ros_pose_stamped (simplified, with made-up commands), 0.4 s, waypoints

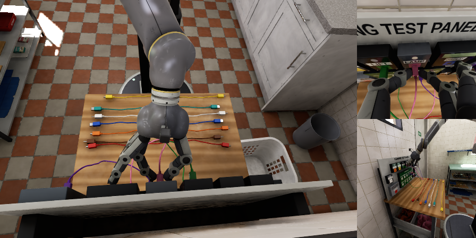R 749 -93 1071, 67 -13 -73, -19 -98 0, 15, tips 0 -23 174, 30 100 174, 0 15 178, -30 100 174. Camera 862 -119 1565, -45 17 -88, 16 98 11
pose: {position: {x: 0.7489, y: -0.0932, z: 1.0715}, orientation: {x: 0.926, y: -0.090, z: 0.365, w: 0.033}}
gripper: {position: 0.0145}
thumb: {thumb_x: 0.0000, thumb_y: -0.0229, thumb_z: 0.1744}
index: {index_x: 0.0303, index_y: 0.1002, index_z: 0.1740}
middle: {middle_x: 0.0000, middle_y: 0.0149, middle_z: 0.1784}
ring: {ring_x: -0.0303, ring_y: 0.1003, ring_z: 0.1744}

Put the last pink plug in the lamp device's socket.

pose: {position: {x: 0.6926, y: -0.0746, z: 1.1073}, orientation: {x: 0.926, y: -0.091, z: 0.365, w: 0.034}}
gripper: {position: 0.0218}
thumb: {thumb_x: 0.0000, thumb_y: -0.0234, thumb_z: 0.1749}
index: {index_x: 0.0303, index_y: 0.1122, index_z: 0.1665}
middle: {middle_x: 0.0000, middle_y: 0.0220, middle_z: 0.1777}
ring: {ring_x: -0.0303, ring_y: 0.1113, ring_z: 0.1674}
